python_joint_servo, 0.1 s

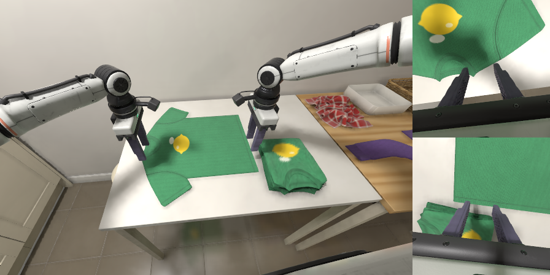R joints -65 144 42 90 113 -60 -44, 506 -265 82, 0 0 -100, 99 -12 0, 50. L joints 84 22 -90 72 86 -87 -47, 550 122 82, 0 1 -100, -99 12 0, 55. Torso joints 347. Base. Head -12 47. Camera 148 -17 535, 67 -14 -73, -21 -98 0
right.servo_j([-1.135, 2.507, 0.731, 1.572, 1.976, -1.040, -0.776])
right.gripper.move(0.050)
left.servo_j([1.471, 0.379, -1.573, 1.250, 1.495, -1.511, -0.815])
left.gripper.move(0.055)
torso.move(0.347)
base.move(0.000, 0.000, 0.000)
head.move(-0.210, 0.820)

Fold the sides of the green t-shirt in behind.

left.gripper.move(0.050)
head.move(-0.211, 0.820)
